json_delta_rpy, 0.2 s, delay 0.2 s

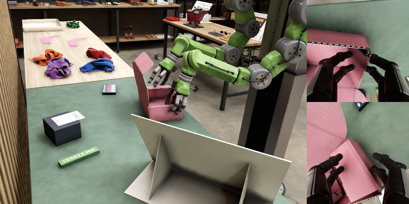R 521 -246 93, 57 -1 -82, -66 -60 -46, 72, tips 18 -44 147, 18 44 147, -18 44 147, -18 -45 147. L 550 -23 54, 33 -6 -94, 15 99 -1, 27, tips 18 22 145, 18 -21 145, -18 -16 144, -18 19 144. Base. Camera 1179 935 637, -43 -79 -43, -88 47 4

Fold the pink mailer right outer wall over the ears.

{"right": {"position": {"x": 1.4, "y": 0.4, "z": -15.0}, "rotation": {"roll": -2.3, "pitch": 1.8, "yaw": 0.0}, "grip": 0.58}, "left": {"grip": 0.09}}
